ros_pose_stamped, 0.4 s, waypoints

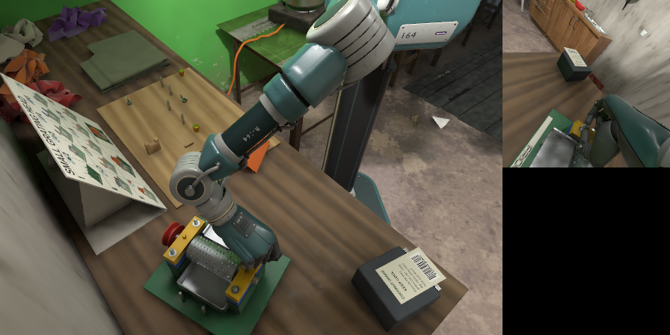R 526 -417 911, 3 2 -100, 58 82 3, 3, tips 18 33 106, 18 59 108, 6 45 63, -10 42 56, -22 42 51. Base. Camera 837 -440 1556, -64 4 -77, 8 100 -2
pose: {position: {x: 0.5260, y: -0.4169, z: 0.9112}, orientation: {x: 0.302, y: 0.953, z: 0.013, w: 0.010}}
gripper: {position: 0.0034}
thumb: {thumb_x: 0.0180, thumb_y: 0.0334, thumb_z: 0.1061}
index: {index_x: 0.0185, index_y: 0.0589, index_z: 0.1078}
middle: {middle_x: 0.0064, middle_y: 0.0447, middle_z: 0.0632}
ring: {ring_x: -0.0097, ring_y: 0.0421, ring_z: 0.0561}
little: {little_x: -0.0221, little_y: 0.0423, little_z: 0.0509}
base: {forward: 0.0000, left: 0.0000, turn_left: 0.000}

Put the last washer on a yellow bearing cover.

pose: {position: {x: 0.5260, y: -0.4170, z: 0.9084}, orientation: {x: 0.302, y: 0.953, z: 0.013, w: 0.009}}
gripper: {position: 0.0000}
thumb: {thumb_x: 0.0183, thumb_y: 0.0378, thumb_z: 0.1037}
index: {index_x: 0.0193, index_y: 0.0540, index_z: 0.1053}
middle: {middle_x: 0.0064, middle_y: 0.0447, middle_z: 0.0631}
ring: {ring_x: -0.0098, ring_y: 0.0423, ring_z: 0.0560}
little: {little_x: -0.0218, little_y: 0.0423, little_z: 0.0507}
base: {forward: -0.0001, left: 0.0001, turn_left: 0.000}
